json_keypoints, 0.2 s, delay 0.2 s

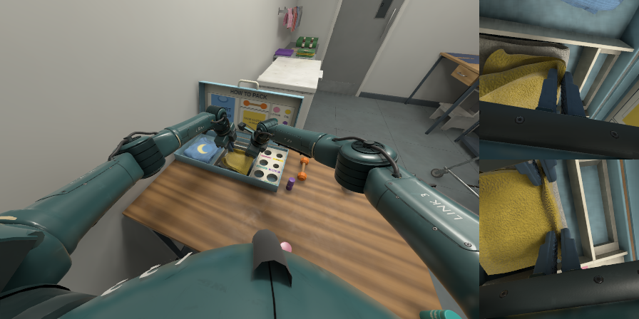R 651 47 60, 35 32 -88, 93 -23 28, 7. L 668 128 62, 24 -20 -95, 93 -24 28, 7. Base. Head 8 45. Camera 110 11 556, 70 10 -71, 14 -99 0
{"right": {"points": [609.6, 9.0, 165.8, 638.4, 50.4, 56.1, 663.7, 44.2, 63.7]}, "left": {"points": [639.6, 151.4, 176.6, 680.5, 124.5, 66.2, 655.1, 130.9, 58.6]}, "base": [0.0, 0.0, 0.000], "head": [0.140, 0.785]}

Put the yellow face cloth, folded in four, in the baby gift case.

{"right": {"points": [613.6, 6.3, 155.9, 646.7, 46.6, 47.1, 669.8, 40.9, 54.9]}, "left": {"points": [644.9, 149.5, 167.3, 687.5, 122.4, 57.7, 664.3, 128.3, 50.2]}, "base": [0.1, -0.1, 0.000], "head": [0.142, 0.785]}
